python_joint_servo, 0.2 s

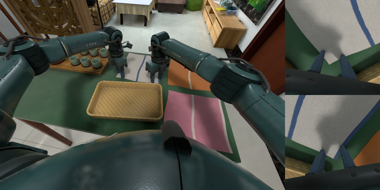R joints 77 -8 -82 40 -106 87 2, 564 39 14, 0 -1 -100, 72 -70 1, 38. L joints 79 36 -88 70 -96 83 -9, 565 240 15, 0 0 -100, -69 -72 0, 39. Torso joints 286. Base. Head 12 52. Camera 103 16 456, 60 13 -79, 21 -98 0
right.servo_j([1.345, -0.141, -1.425, 0.695, -1.859, 1.520, 0.027])
right.gripper.move(0.038)
left.servo_j([1.384, 0.621, -1.538, 1.220, -1.684, 1.450, -0.162])
left.gripper.move(0.039)
torso.move(0.286)
base.move(0.000, 0.000, 0.000)
head.move(0.210, 0.907)

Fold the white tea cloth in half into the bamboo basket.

right.servo_j([1.341, -0.145, -1.427, 0.685, -1.860, 1.514, 0.023])
left.servo_j([1.378, 0.620, -1.539, 1.214, -1.686, 1.444, -0.166])
